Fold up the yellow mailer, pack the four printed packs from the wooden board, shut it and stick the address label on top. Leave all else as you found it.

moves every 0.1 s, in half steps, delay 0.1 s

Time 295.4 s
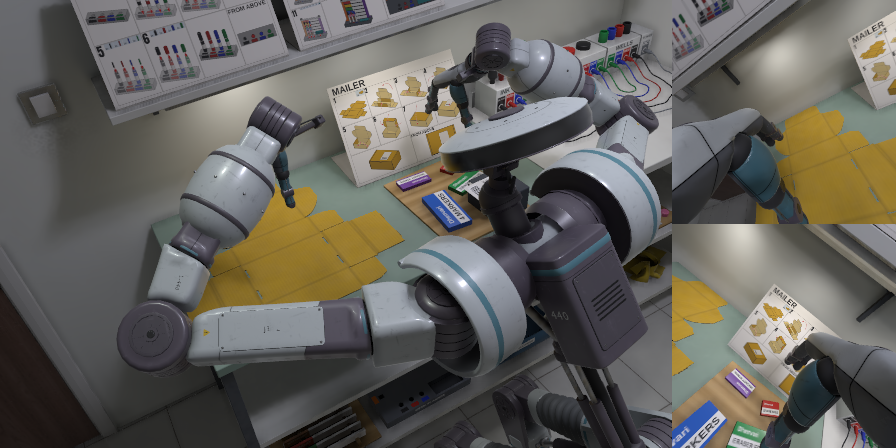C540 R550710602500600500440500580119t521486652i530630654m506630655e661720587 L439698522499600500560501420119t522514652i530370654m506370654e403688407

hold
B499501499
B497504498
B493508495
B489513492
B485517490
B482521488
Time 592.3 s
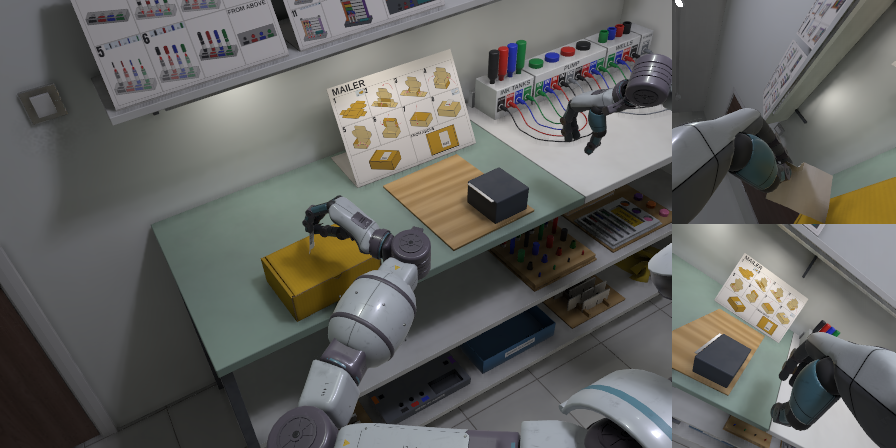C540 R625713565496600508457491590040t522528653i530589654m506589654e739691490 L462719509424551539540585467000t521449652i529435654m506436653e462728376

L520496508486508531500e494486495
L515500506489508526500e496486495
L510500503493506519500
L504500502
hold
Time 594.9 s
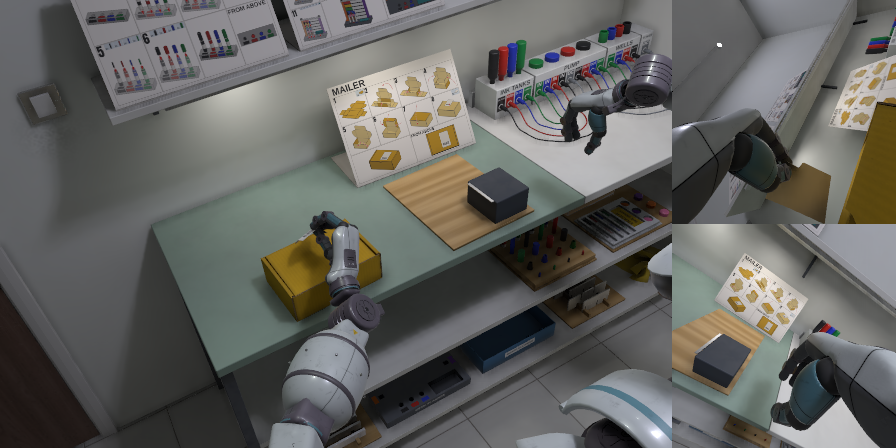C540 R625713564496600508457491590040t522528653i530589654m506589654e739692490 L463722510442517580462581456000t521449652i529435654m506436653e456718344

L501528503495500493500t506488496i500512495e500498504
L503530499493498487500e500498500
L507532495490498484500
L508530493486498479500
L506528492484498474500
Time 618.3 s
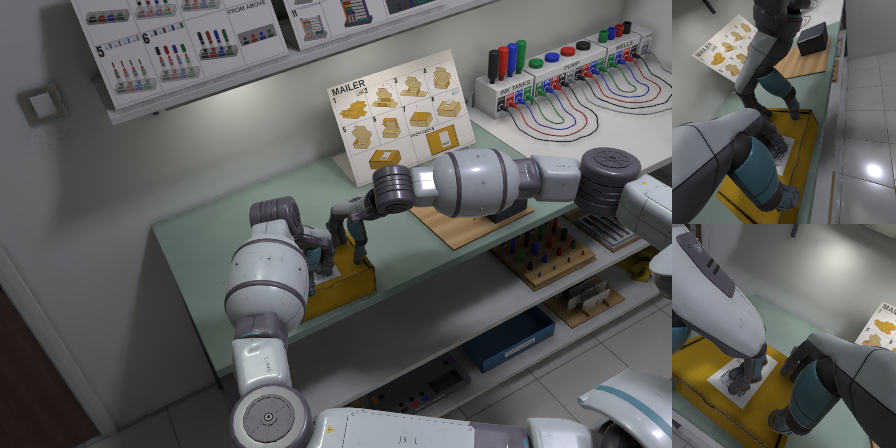C540 R477741514485599492444498583060t521518653i530598654m506598654e616699502 L460740489495599486466485407061t521482653i530402655m506401655e455691362

hold
hold
L497502501501502498500
Rm500505502 L496504498503504499500
L494508495505506498500
L489510490506506497500
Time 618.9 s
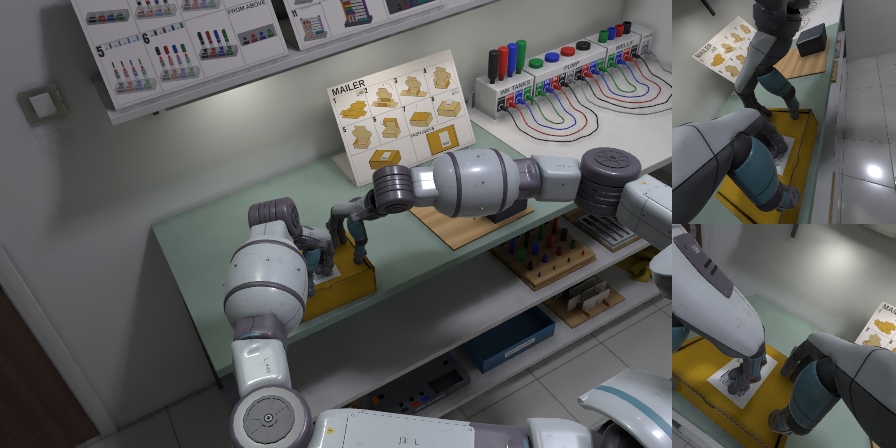C540 R477741514485599492444498583060t521518653i530598654m506598654e616699502 L459740488495599487464486408061t521482653i530402655m506401655e455691361

L483508489506506497500
L475506492
L472504501
L472504515e502494517
L474504532e505490534
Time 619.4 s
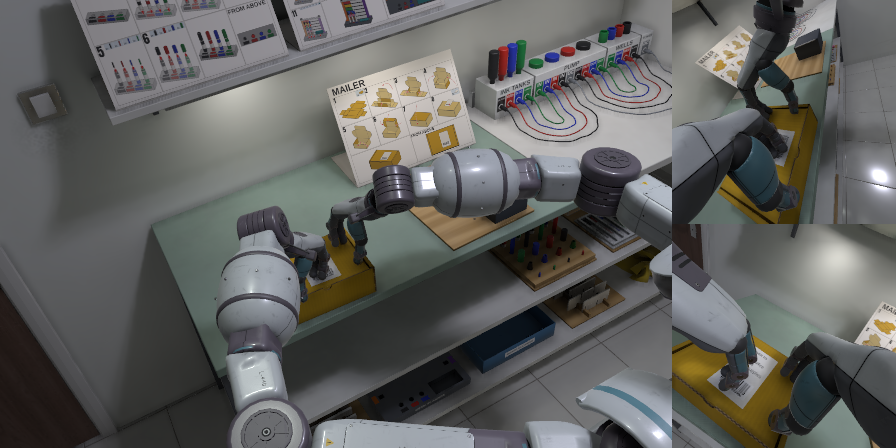C540 R478741514485599492444498583060t521518653i530598654m506598655e616699502 L455741486496600491461490409060t521482653i530402655m506402655e454693358

L475504543
Rm500505501 L476504551
L475506552
L476506551
Rm499505501 L479506545
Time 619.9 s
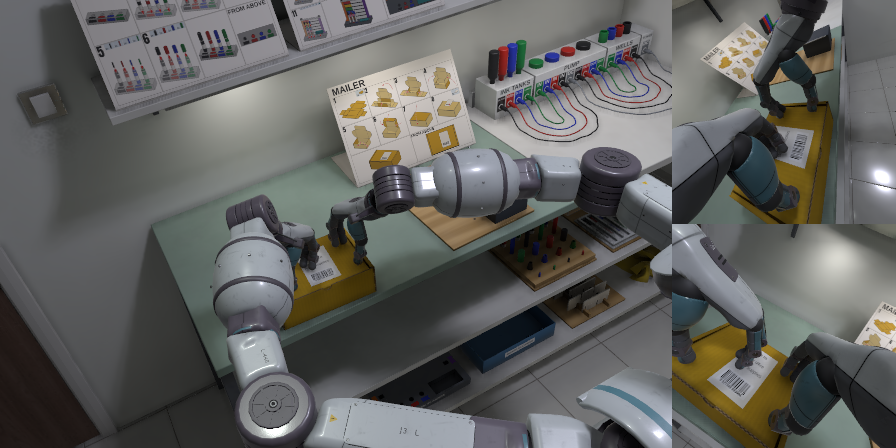C540 R478741514485599492444498583060t521518653i530598654m506599654e616699502 L449741496496600491461490409059t521482653i530403655m506403654e456692369

L483506536i500498500
L486508527499500502500m500498500
Rm500504502 L493508514
Rm500503502
Li500497500
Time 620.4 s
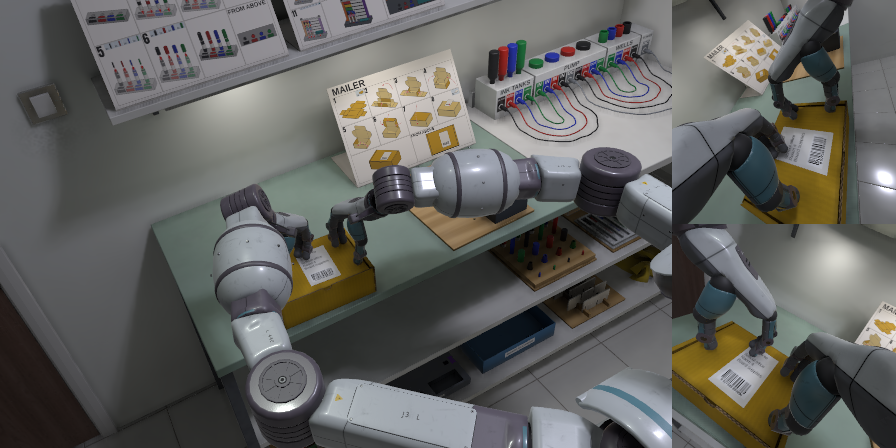C540 R477741514485599492444498582061t521518653i530598654m505599654e616699502 L446740504497600491460490409059t521482653i530403655m506402654e459693378

Lm500498501
Li499496500
Rm501503502 L500508504
L505508507
L513508509i500497500e501492507
Rm500503501 L522508509m500497501
Rm500503501 L526508498
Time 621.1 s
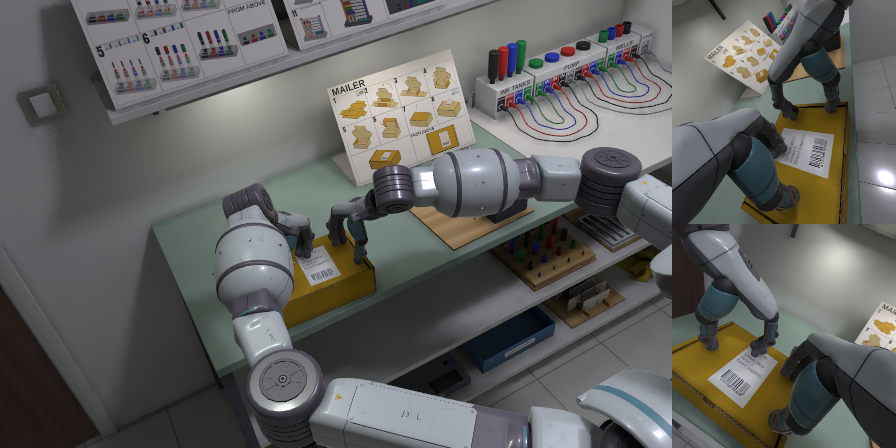C540 R478741514485599492444498583060t521518653i530598654m506599655e616699502 L447740505496600491461490409060t521482653i529402654m506403654e459692379

L526508480
L524508463
L523508451i501500501
L524508449i501502501
L522508448i500503500e490494445
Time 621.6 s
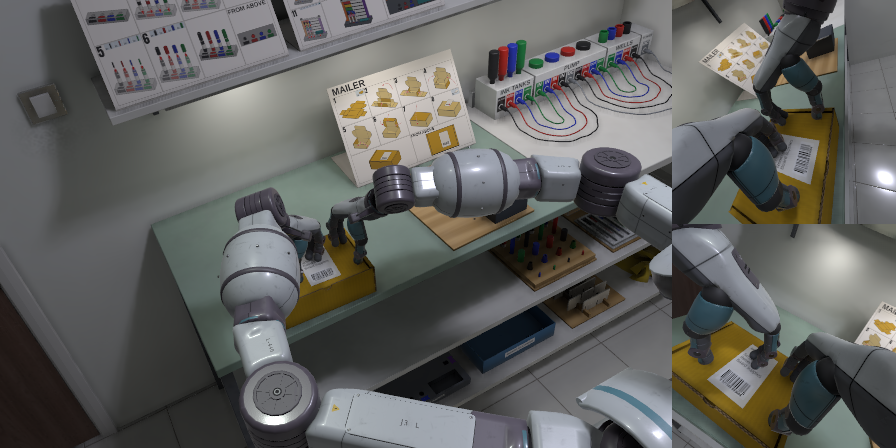C540 R478741514485599492444498583060t521518653i530598654m506599654e616699502 L453740499495600492461490409062t521482653i530399655m506400655e457692371

L523506451
L523506456m501501500
L525506473
Rm500502501 L527504491
L523504512m500501500
